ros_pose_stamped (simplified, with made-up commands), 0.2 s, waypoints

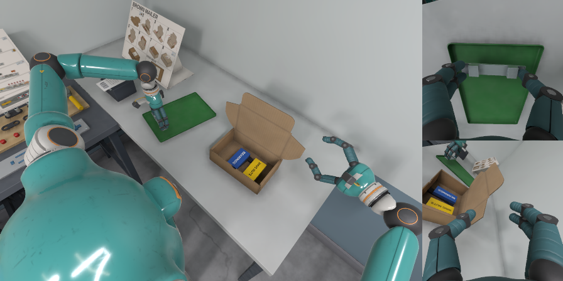R 559 -221 235, 28 95 -16, 64 -6 77, 60, tips 0 -39 146, 12 38 147, -12 38 147. L 390 367 51, 1 -1 -100, 22 97 0, 94, tips 0 55 146, 12 -56 147, -12 -56 147. Base. Camera 74 -247 759, 44 42 -80, 71 -71 2
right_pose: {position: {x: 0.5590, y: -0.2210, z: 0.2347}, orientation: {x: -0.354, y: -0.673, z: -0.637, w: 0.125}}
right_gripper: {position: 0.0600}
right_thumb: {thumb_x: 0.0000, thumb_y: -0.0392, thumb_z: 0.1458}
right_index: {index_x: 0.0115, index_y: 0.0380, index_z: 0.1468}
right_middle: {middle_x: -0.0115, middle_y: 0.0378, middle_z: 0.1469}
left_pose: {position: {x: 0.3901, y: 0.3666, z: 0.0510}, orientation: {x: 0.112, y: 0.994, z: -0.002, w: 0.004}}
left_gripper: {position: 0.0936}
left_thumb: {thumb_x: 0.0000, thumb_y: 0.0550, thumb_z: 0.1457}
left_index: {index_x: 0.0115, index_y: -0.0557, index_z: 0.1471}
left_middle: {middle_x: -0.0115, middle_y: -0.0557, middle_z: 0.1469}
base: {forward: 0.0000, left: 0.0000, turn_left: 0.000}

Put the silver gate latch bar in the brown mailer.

right_pose: {position: {x: 0.5588, y: -0.2216, z: 0.2340}, orientation: {x: -0.354, y: -0.673, z: -0.637, w: 0.125}}
right_gripper: {position: 0.0605}
right_thumb: {thumb_x: 0.0000, thumb_y: -0.0395, thumb_z: 0.1459}
right_index: {index_x: 0.0115, index_y: 0.0384, index_z: 0.1468}
right_middle: {middle_x: -0.0115, middle_y: 0.0382, middle_z: 0.1470}
left_pose: {position: {x: 0.4011, y: 0.3239, z: 0.0808}, orientation: {x: 0.099, y: 0.995, z: -0.003, w: 0.004}}
left_gripper: {position: 0.0788}
left_thumb: {thumb_x: 0.0000, thumb_y: 0.0235, thumb_z: 0.1432}
left_index: {index_x: 0.0115, index_y: -0.0333, index_z: 0.1475}
left_middle: {middle_x: -0.0115, middle_y: -0.0329, middle_z: 0.1468}
base: {forward: -0.0001, left: 0.0000, turn_left: 0.000}
